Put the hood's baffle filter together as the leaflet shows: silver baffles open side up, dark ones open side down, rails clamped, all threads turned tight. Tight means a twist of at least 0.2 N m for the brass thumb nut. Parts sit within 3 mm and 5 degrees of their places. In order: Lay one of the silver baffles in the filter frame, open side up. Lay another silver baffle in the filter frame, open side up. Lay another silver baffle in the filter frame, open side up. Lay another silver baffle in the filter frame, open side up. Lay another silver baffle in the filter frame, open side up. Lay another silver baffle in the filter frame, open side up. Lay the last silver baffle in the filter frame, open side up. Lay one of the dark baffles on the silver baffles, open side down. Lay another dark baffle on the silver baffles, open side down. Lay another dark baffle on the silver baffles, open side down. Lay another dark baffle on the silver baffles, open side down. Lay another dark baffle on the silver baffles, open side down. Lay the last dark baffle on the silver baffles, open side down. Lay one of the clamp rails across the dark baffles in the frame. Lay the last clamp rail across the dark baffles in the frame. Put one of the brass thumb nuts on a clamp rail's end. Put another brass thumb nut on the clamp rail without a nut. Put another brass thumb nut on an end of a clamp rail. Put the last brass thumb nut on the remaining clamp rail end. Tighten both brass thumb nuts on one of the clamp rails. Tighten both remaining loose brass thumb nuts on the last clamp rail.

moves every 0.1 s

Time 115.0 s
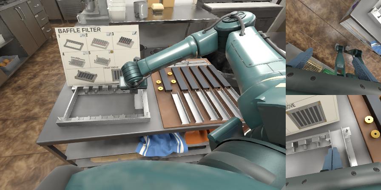C545 R490607366497583555600500506001e560531341 L401563264500600500586500550110e371530198 E470546

R500504491504500501500
R501507493503500500500
R500508496503500500500
R500508497
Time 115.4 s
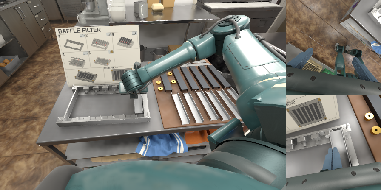C545 R490610363496581559600500507001e559533341 L401563264500600500586500550110e371530198 E470546

R502508496
R502509498499500500500
R502510500497500500500
R501510501496500499500
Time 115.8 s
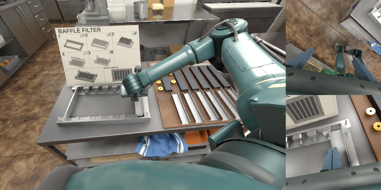C545 R491614363496582557600500507001e559535341 L401563264500600500586500550110e371530198 E470546

R500511501496500499500
R500510501497500500500
R500509500497500500500
hold
